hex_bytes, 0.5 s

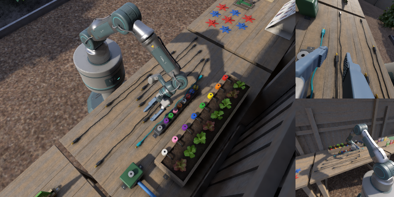R -13 904 457, -66 67 -33, -54 -12 83, 48. Base. Camera 987, -1 86 51, 100 1 0

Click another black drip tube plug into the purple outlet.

79C80F956A77B806CF77A800800800
